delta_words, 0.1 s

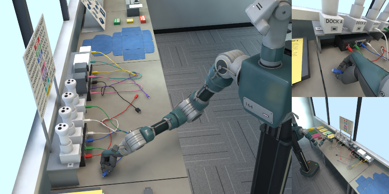R -234 1147 1089, -27 91 -32, -77 0 63, 1, tips 15 35 124, 17 58 126, 6 44 68, -10 40 60, -21 40 55. Base. Camera 1168, -3 57 82, 100 5 0

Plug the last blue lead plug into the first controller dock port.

R up 19 away 1 close 1t501509497i500492497m500500498r500501497l500501498 B500500500
